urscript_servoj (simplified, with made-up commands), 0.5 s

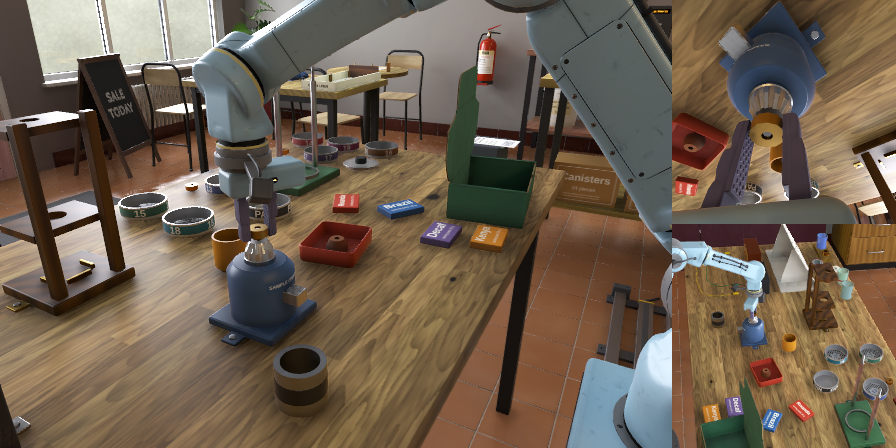R joints -18 31 -8 87 -15 72 14, 595 119 136, 1 0 -100, 43 90 1, 25. Torso joints 410. Camera 181 582 401, 48 -79 -39, -86 -52 -1
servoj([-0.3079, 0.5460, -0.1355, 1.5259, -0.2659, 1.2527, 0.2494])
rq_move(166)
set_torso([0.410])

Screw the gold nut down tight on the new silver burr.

servoj([-0.4715, 0.5919, -0.4308, 1.5047, -0.0909, 1.2991, 1.2270])
rq_move(200)
